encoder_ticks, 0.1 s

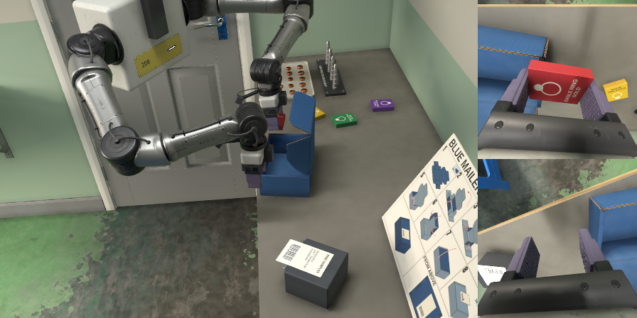R joints 65 31 -63 84 67 -100 20, 595 -194 959, 0 0 -100, -43 90 0, 59. L joints 89 29 -107 111 77 -76 110, 463 93 935, 9 4 -99, -42 91 0, 72. Torso joints 360. Base. Camera 1242 -997 1776, -53 61 -59, 80 59 -11
2787,2403,1327,3001,2813,911,2280,59,3060,2380,826,3317,2919,1187,3301,72,360,0,0,2048

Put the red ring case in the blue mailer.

2786,2403,1327,3001,2813,911,2280,59,3047,2289,849,3206,2942,1176,3289,64,360,0,0,2048
